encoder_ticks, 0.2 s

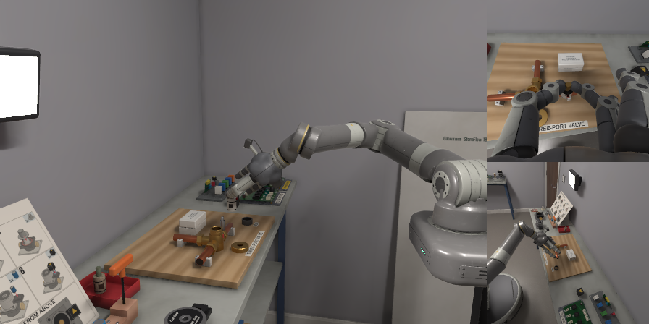R joints 74 82 101 129 81 -93 10, 665 -112 1033, 76 -21 -61, -23 -97 6, 6, tips 0 -15 175, 30 95 176, 0 14 177, -30 95 176. Torso joints 724. Base. Camera 443 1036 1379, 16 -96 -21, -99 -16 -1
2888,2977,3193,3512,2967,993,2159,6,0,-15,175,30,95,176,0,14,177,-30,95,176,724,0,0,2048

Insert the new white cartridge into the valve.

2808,2931,3181,3494,2995,955,2244,0,0,12,160,30,94,177,0,-27,152,-30,95,177,724,0,0,2048
